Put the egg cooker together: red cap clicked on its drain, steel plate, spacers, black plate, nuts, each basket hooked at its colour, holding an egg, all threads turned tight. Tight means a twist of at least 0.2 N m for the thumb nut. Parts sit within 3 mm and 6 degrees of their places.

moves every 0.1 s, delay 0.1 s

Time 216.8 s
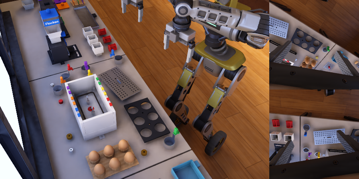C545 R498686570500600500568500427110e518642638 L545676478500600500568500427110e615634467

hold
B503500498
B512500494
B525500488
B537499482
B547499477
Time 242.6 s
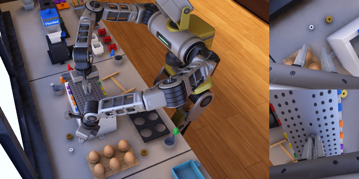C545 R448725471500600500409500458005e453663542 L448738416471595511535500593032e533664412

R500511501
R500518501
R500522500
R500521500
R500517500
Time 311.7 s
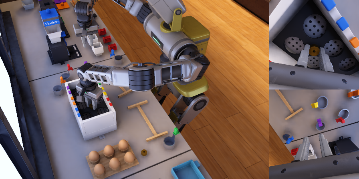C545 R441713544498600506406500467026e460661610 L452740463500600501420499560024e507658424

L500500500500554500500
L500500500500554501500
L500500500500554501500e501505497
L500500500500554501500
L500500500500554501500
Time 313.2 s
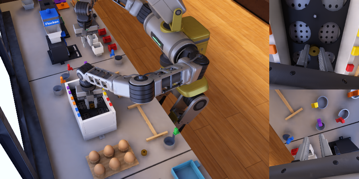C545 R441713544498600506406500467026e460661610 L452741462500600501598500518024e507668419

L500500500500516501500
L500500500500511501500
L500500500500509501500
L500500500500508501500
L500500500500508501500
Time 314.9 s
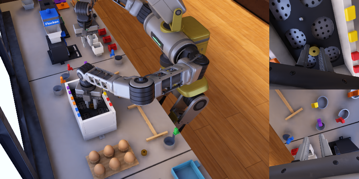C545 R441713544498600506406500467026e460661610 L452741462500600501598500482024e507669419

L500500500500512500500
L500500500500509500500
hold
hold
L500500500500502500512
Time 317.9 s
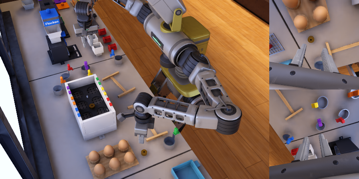C545 R441713544498600506406500467026e460662610 L510740417500600501514499599039e576675393

L505535496499497500500
L501525499500499500500
L500515500
L500507500
hold
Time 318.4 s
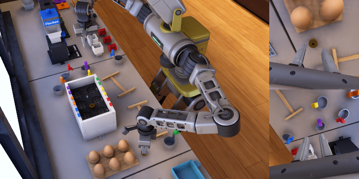C545 R441713544498600506406500467026e460661610 L512755415500600500509500600039e577679393

L500500500
hold
L500500500
L500504499
L499509498500501500500
L499515499
L499519499
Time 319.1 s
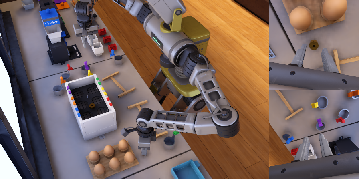C545 R441713544498600506406500467026e460661610 L512757415500600500510500600039e576679393

L500516499
L500511500
hold
L500502500500500500461
L500500500
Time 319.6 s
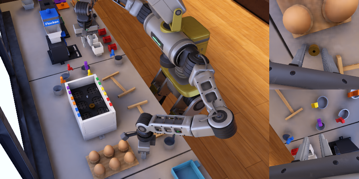C545 R441713544498600506406500467026e460661610 L511764415500600500510500600036e574680392

hold
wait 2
L500494500
L500486500
L499472501500499500500
L497459503500498500500
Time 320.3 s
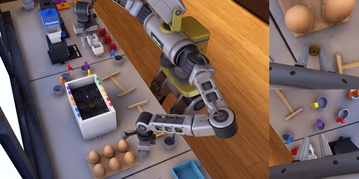C545 R441713544498600506406500467026e460661610 L511761415500600500510500600025e575680393

L493453506500495500500
L489452510500492500500
L482456517500487500500
L475462524500481500500
L469472529500476499500
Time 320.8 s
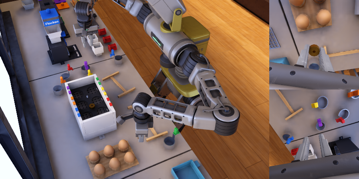C545 R441713544498600506406500467026e460661610 L506737420499600500497500600025e573675393

L465482533500473500500
L463490535500471500500
L462494536501470500500
L462495536501470501500e449484517
L462495536500470501500e451484521
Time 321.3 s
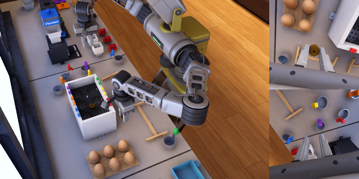C545 R441713544498600506406500467026e460661610 L488727438501600500448500586025e545665396

L462495536500470501500e453486525
L462496537500470500500e455492527
L462495536500471500500e457493531
L462495536500471501500e461492534
L462494535500470501500
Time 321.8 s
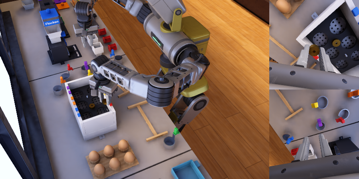C545 R441713544498600506406500467026e460661610 L467725458501600500411501545025e520659410

L463494535500471501500
L467495532500474500500
L472497527501478500500
L478502520501483501500
L485508514500488501500
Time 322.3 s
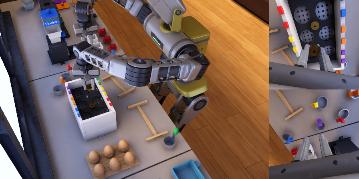C545 R441713544498600506406500467026e460661610 L448722476501600500400501496025e503657430

L492518507500493500500
L497526503
L499525500
L500517500
L500508500
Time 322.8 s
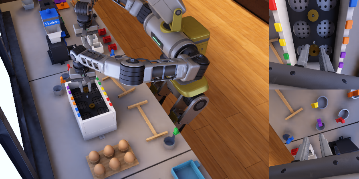C545 R441713544498600506406500467026e460661610 L444732480500600500401500484025e498663435

hold
hold
hold
L501501499
L501503499
L501505499
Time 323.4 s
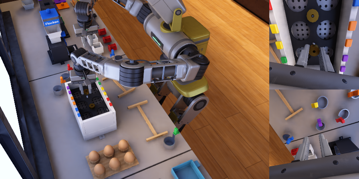C545 R441713544498600506406500467026e460661610 L444734480500600500401500484025e498664435

L501505500
L500505500
L500505500
L500505500
L500504500
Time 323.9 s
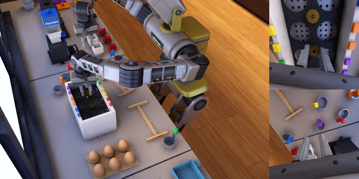C545 R441713544498600506406500467026e460662610 L444737479500600500401500484025e498665435

L500504500
L500505500
L500505500
L500504500
L500503500
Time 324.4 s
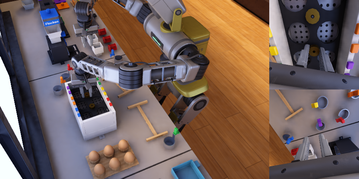C545 R441713544498600506406500467026e460661610 L444740479500600500401500484024e497666435

hold
L500500500
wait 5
L500500500499522500500
L500500500499545500500
L500500500500553500500
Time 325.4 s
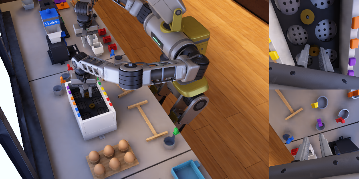C545 R441713544498600506406500467026e460661610 L444740479500600500400500507024e497667435

L500500500500554500500
L500500500499554500500
L500500500499554500500
L500500500499554500500
L500500500499554500500
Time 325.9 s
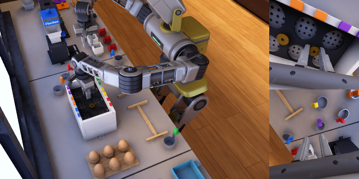C545 R441713544498600506406500467026e460661610 L444740479500600500453500588024e497670434

L500500500499554500500
L500500500499554500500
L500500500499554500500
L500500500498554500500
L500500500498554500500
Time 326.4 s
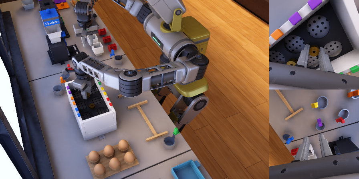C545 R441713544498600506406500467026e460661610 L444740480500600500550500586024e497673433

L500500500498554500500
L500500500499554500500e501499499
L500500500499554500500
L500500500499554500500
L500500500499554500500
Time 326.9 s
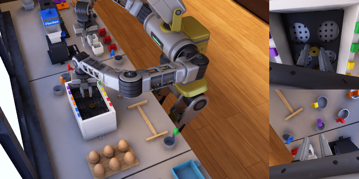C545 R441713544498600506406500467026e460661610 L444740480499600499600501502024e497674433

L500500500499554500500
L500500500499554500500
L500500500499554500500
L500500500499555499500
L500500500499555499500
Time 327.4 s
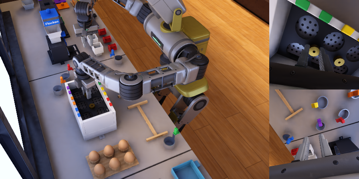C545 R441713544498600506406500467026e460661610 L444740480498600500554501416024e498676431

L500500500499554500500
L500500500499554500500
L500500500498551499500
L500500500498538500500
L500500500500523500512
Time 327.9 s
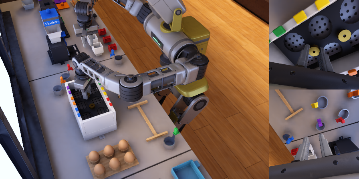C545 R441713544498600506406500467026e460661610 L444740479499600500461500408024e498678431

L500500500500511500500
hold
hold
hold
hold
L500500500500477500500
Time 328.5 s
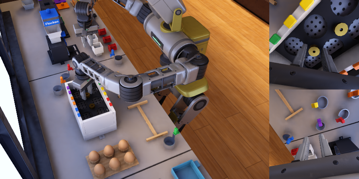C545 R441713544498600506406500467026e460661610 L444740479499600500448500414036e498678431

L500500500500455500500e500494501
L500500500500447500500
L500500500500446500500
L500500500501445500500
L500500500501445501500
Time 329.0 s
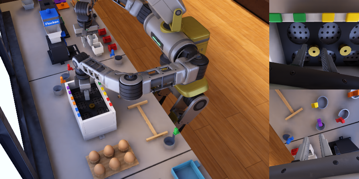C545 R441713544498600506406500467026e460662610 L444740480499600500529500404036e497676432

L500500500500445500500
L500500500500445500500
L500500500500446500500
L500500500501446500500
L500500500501445501500
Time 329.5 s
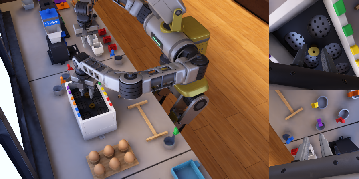C545 R441713544498600506406500467026e460662610 L444740480499600499597500476036e497675432

L500500499500445501500
L500500500500446500500
L500500500501446500500e499495502
L500500500501445500500
L500500500500445500500
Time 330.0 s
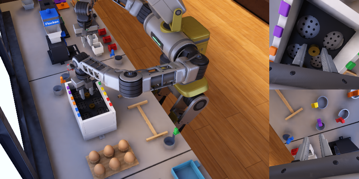C545 R441713544498600506406500467026e460661610 L444740479499600499571501571036e497674432

L500500500500446500500
L500500500500446500500
L500500500501445500500
L500500500500445501500e500493502
L500500500500446500500
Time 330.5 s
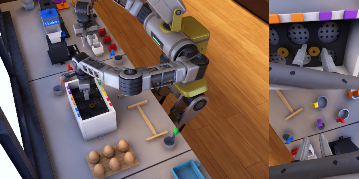C545 R441713544498600506406500467026e460661610 L444740479500600500475500597036e497672433

L500500501501446500500
L500500500500445500500
L500500500500445500500
L500500500500446501500
L500500500500446501500
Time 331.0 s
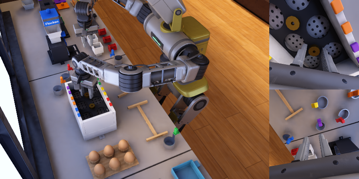C545 R441713544498600506406500467026e460661610 L444740480500600500404500529036e497669434

L500500500500446500500e500491504
L500500500501449500500
L500500500501468500500
L500500500500489500500
hold
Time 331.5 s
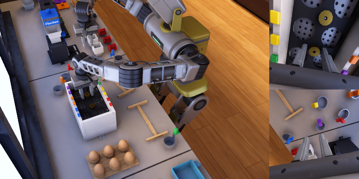C545 R441713544498600506406500467026e460661610 L444740479499600500412499452036e497666435

L500500500500500500464
hold
hold
hold
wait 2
L500500500500523500500
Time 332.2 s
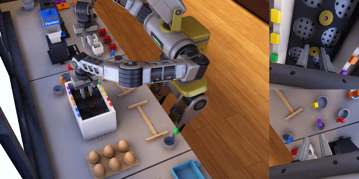C545 R441713544498600506406500467026e460661610 L444740480499600500412499452025e497665435

L500500500500545500500
L500500500500552500500
L500500500499553500500
L500500500499554500500
L500500500499554500500
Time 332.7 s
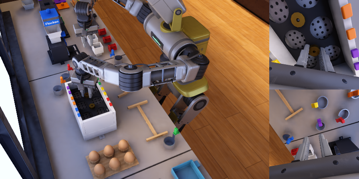C545 R441713544498600506406500467026e460661610 L444740480499600500405499532025e497668434

L500500500500553500500
L500500500500553499500
L500500500499554500500
L500500500499554500500
L500500500499554500500
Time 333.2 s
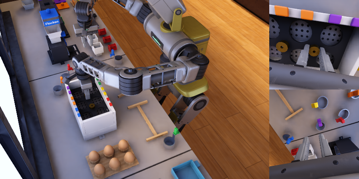C545 R441713544498600506406500467026e460661610 L444740480499600500477500597025e497671433

L500500500499553499500
L500500500499553499500
L500500500499554500500
L500500500500554500500
L500500500499554500500
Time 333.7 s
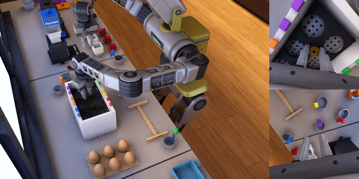C545 R441713544498600506406500467026e460661610 L444740480499600500570500571025e497674432

L500500500499553500500
L500500500500553500500e500499500
L500500500500554500500
L500500500499554500500
L500500500499553500500
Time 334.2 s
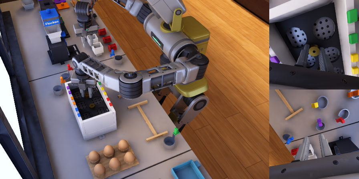C545 R441713544498600506406500467026e460661610 L444740480499600500598500478025e497675432

L500500500500553500500
L500500500500554500500
L500500500499554500500
L500500500499554500500
L500500500499554499500
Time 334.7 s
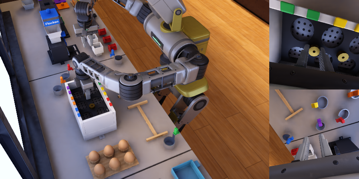C545 R441713544498600506406500467026e460661610 L444740480499600500534500406025e497677432

L500500500499553499500
L500500500499551500500
L500500500499538500500
L500500500499523500511
L500500500500511500500
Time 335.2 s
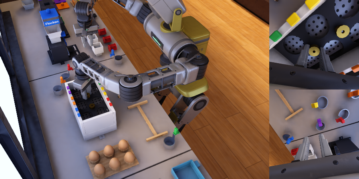C545 R441713544498600506406500467026e460661610 L444740480499600500452500412025e497678431

hold
hold
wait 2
L500500500500477500500
L500500500500454500500
L500500500500446500500e499495502
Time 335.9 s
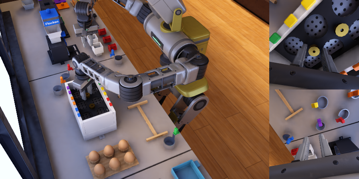C545 R441713544498600506406500467026e460661610 L444740479499600500459500409036e497678431

L500500500500446500500
L500500500500445500500
L500500500501445500500
L500500500501446500500
L500500500500446500500
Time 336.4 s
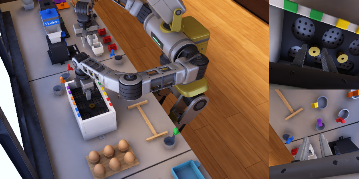C545 R441713544498600506406500467026e460661610 L444740480499600500556500417036e497677432

L500500500500445500500
L500500500500445501500
L500500499500446501500
L500500500501446500500e500494501
L500500500501445500500
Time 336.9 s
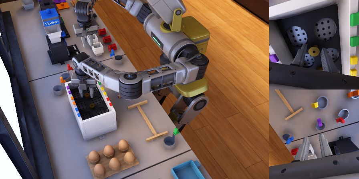C545 R441713544498600506406500467026e460661610 L444740479499600499600501505036e497676432

L500500500500445500500
L500499500500446500500
L500499500500446500500
L500500500500445501500
L500501500500445501500
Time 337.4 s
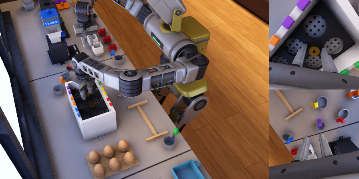C545 R441713544498600506406500467026e460662610 L444740479500600500547500588036e497673433

L500500500501446500500
L500500500501446500500
L500500500500445500500
L500500500500445500500
L500500500500445500500e500491503
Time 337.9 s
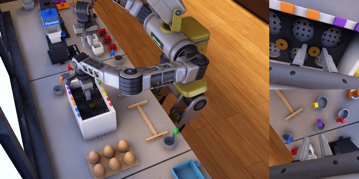C545 R441713544498600506406500467026e460662610 L444740479500600500449500586036e497671433

L500500500500446500500
L500500500500446500500
L500500500500446500500
L500500500501445501500
L500500500500449501500
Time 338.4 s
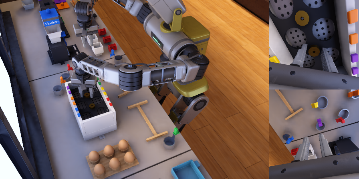C545 R441713544498600506406500467026e460661610 L444740479500600499400500501036e497668435

L501500500500468500500
hold
hold
L499500499500500500464
hold
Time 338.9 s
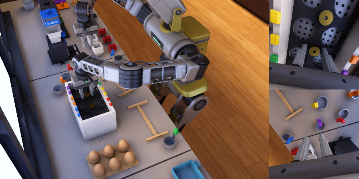C545 R441713544498600506406500467026e460661610 L444740480499600499412499453036e497666435

L500500500
hold
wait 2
L500500500500523500500
L500500500500545500500
L500500500500553500500
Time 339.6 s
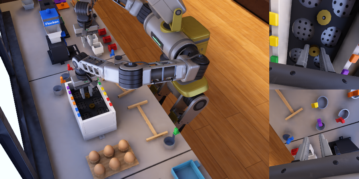C545 R441713544498600506406500467026e460661610 L444740479499600500406499465026e497667435

L500500500499553500500
L500500500499553500500
L500500500499553500500
L500500500499554499500
L500500500499554499500
